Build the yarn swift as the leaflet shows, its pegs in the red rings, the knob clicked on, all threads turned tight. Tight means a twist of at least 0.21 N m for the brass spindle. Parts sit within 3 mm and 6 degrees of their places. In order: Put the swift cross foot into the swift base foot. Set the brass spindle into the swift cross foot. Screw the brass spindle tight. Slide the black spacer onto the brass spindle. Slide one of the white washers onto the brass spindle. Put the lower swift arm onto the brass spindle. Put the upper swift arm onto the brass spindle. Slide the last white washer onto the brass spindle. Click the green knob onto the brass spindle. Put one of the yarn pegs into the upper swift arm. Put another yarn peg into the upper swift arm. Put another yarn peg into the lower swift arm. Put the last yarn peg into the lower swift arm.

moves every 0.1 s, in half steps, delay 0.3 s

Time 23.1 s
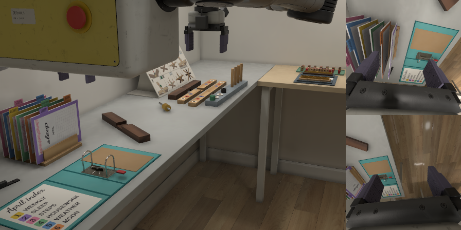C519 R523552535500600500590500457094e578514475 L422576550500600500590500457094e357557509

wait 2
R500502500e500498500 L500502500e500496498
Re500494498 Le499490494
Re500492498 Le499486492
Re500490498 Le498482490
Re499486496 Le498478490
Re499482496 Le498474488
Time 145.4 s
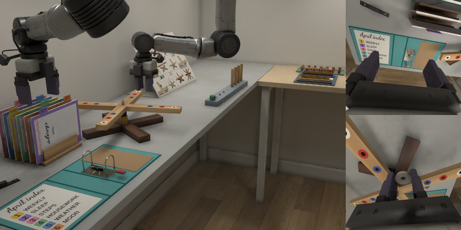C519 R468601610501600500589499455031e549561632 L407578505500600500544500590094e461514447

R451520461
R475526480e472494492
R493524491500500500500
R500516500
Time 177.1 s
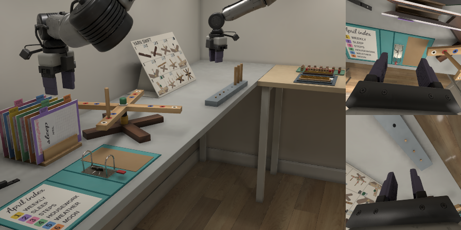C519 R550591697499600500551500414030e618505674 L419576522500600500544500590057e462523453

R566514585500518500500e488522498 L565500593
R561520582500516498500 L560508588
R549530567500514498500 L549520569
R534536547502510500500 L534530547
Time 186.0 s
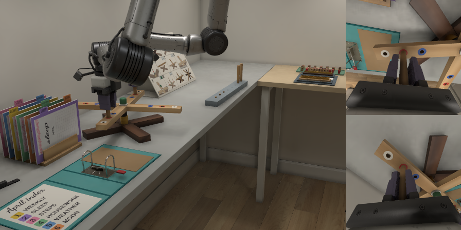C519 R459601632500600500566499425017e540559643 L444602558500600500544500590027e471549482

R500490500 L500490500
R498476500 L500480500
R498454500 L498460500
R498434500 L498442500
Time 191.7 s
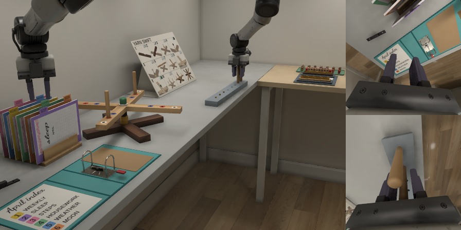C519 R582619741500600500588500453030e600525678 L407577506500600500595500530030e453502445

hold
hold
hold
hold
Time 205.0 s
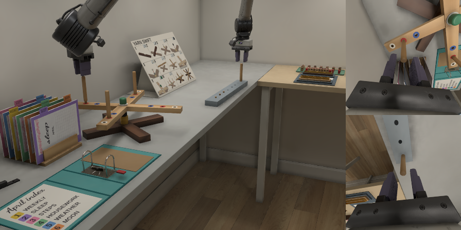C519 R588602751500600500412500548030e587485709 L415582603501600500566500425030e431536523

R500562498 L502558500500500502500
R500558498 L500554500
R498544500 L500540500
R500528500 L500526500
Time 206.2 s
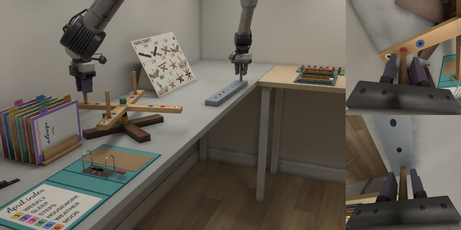C519 R588619751500600500412500547030e584507703 L415599603500600500566500425030e436539525

hold
hold
hold
R500498500
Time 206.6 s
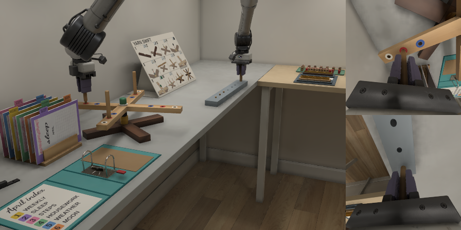C519 R588619751500600500412500547013e584507703 L415599603500600500566500425013e435539525

R500490500
R500478500
R500458500
R495446497
R483446480
R465456459
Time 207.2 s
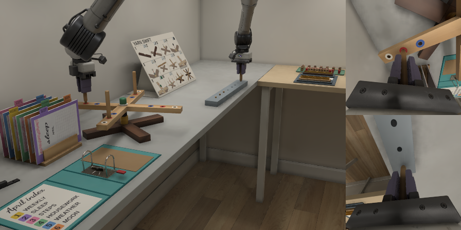C519 R588617751500600500412500547013e585504704 L415599603500600500566500425013e435539525

R445468436
R433478421
R430486418
R435490421
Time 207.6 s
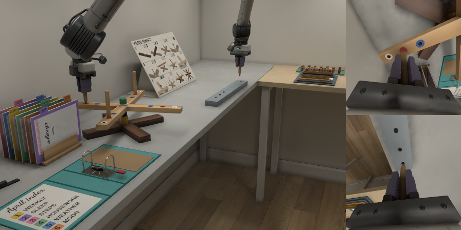C519 R584607747500600501412500547013e587488709 L415599603500600500566500425013e435539525

R437492421
R437492419500498500500
R436490415
R433490411
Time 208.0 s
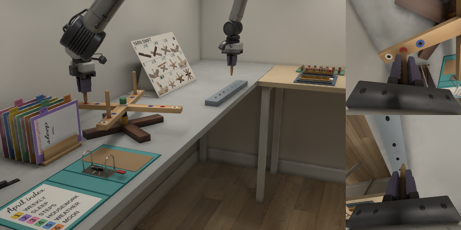C519 R571603731500600500412500547013e586479711 L415599603500600500566500425013e435539525

R431490410
R433490407
R435490407
R435490405
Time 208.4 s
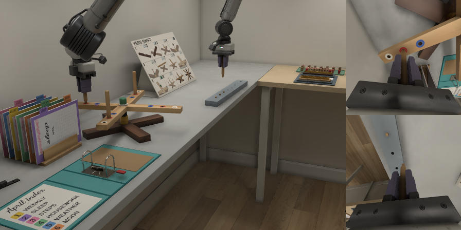C519 R557601713500600500411500546013e586478711 L415599603500600500566500425013e435539525

R436490403e485546496
R438490402
R438490402
R442490402
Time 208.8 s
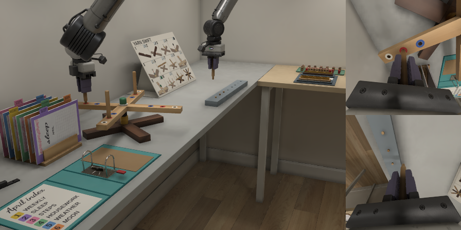C519 R543599693500600500411500546013e585484711 L415599603500600500566500425013e435539525

R440488402500498500500
R442490400
R444490399
R446490399
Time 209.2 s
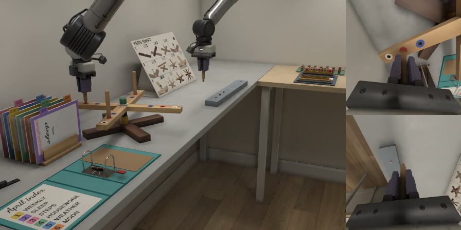C519 R531596673500600500411500546013e581497709 L415599603500600500566500425013e436539525

R446490399
R445490397
R449490397
R449490397
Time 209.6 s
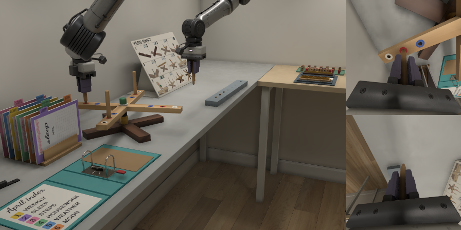C519 R519594652500600501411500545013e574515702 L415599603500600500566500425013e436539525

R451490394498498500500
R451488394
R453488396
R453490396
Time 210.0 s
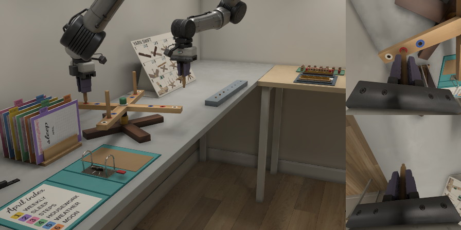C519 R508592630500600501411500545013e563535690 L415599603500600500566500425013e436539525

R457492395
R460494397
R463504409
R471518430
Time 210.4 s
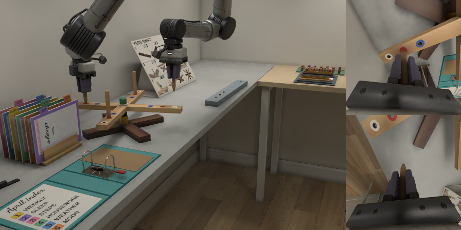C519 R498589608500600500410500544013e549549672 L415599603500600500566500425013e436539525

R481528454
R493528479
R499522494
hold
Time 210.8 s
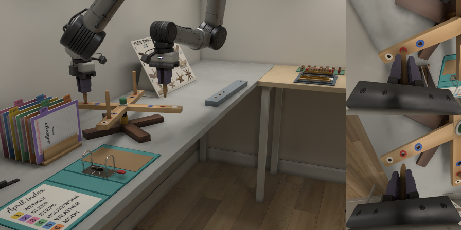C519 R490590589500600500410500544013e538556655 L415599603500600500566500425013e436539525

R500504502
hold
hold
R498506502
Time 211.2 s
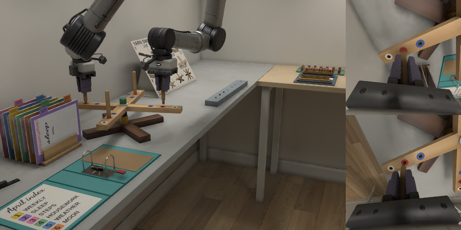C519 R489595587500600500410500544013e537557652 L415599603500600500566500425013e436539525

R494514503502500498500
R494520503
R498520500 L500502500
R502522500 L500510500
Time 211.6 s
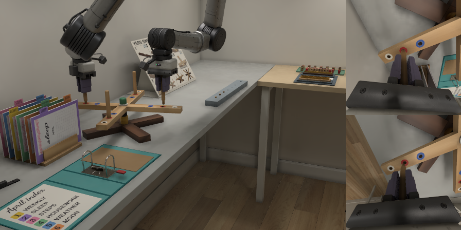C519 R489595587500600500410500544013e537557652 L415599603500600500566500425013e436539525

R502526500 L500520500
R502526502500500500500 L500526500
R502524502 L502526498
R502518502 L502520498
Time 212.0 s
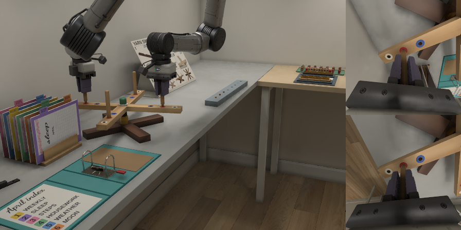C519 R488599587500600500410500544013e537557652 L415599603500600500566500425013e436539525

hold
hold
hold
R503508504 L501508496
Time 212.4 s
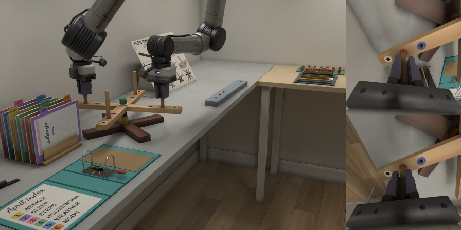C519 R488602587500600500410500544013e538557652 L415602603500600500566500425013e436540526

R503502504502500500517 L501502496500500500517
L501500496
R502500502
hold
hold
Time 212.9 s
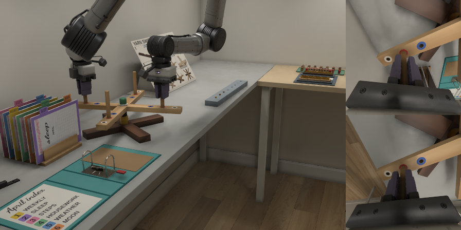C519 R488602587500600500410500544013e538557652 L415601603500600500566500425013e436540526

hold
L500498500
R500490500 L500490500
R500478500 L498478500
R498458500 L498458500
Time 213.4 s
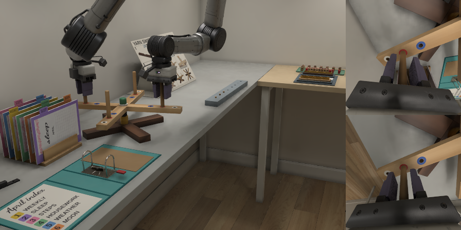C519 R488602587500600501410500544030e538557652 L415601603500600500566500425030e436540525

R500440500 L500440500
R498426500 L500428498
R497424507500500500530e477496506 L501424492498500500530
R492424530 L502424471
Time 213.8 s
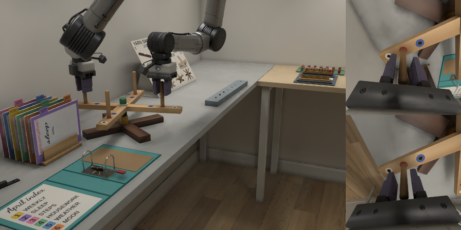C519 R488597587500600501410500544030e537557652 L415597603500600500566500425030e435539524

R488428554 L504428447
R483436573e479474562 L507436426
R480448582e465458588 L507448418e500488419
R482466578e466450592 L508468424
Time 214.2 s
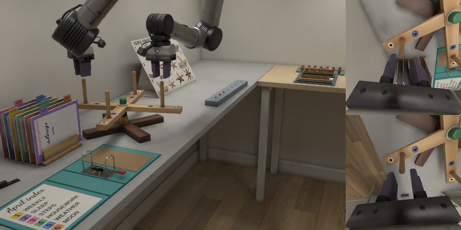C519 R488581590500600500410500544030e533556654 L415581601499600500566500425030e431535520

R487484561e478454578 L509486438
R494504537e490468550 L504504461
R497516519e494482529 L501516482
R499514506 L501514494
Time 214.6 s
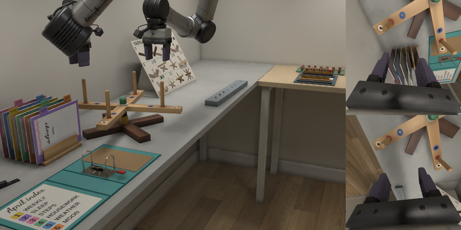C519 R484570605500600501410499544060e528548670 L417570585499600500566501425060e430533505

hold
hold
hold
hold
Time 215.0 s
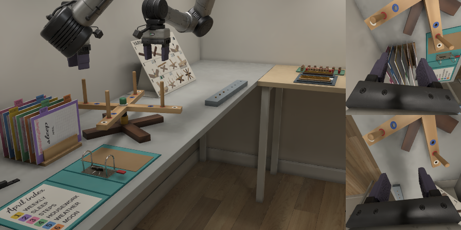C519 R483572611500600501410500544060e526544677 L417571580500600500566500425060e431532499

hold
hold
hold
hold
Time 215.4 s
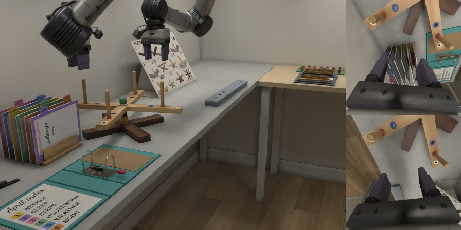C519 R483572611500600501410500544060e526543677 L417571580500600500566500425060e431532499

hold
hold
hold
hold
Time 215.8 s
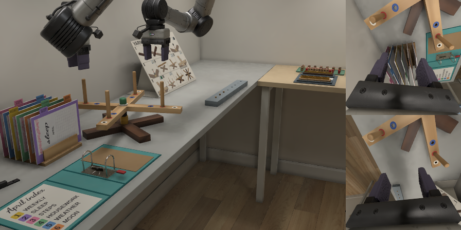C519 R483572611500600501410500544060e526544677 L417571580500600500566500425060e431532499

done
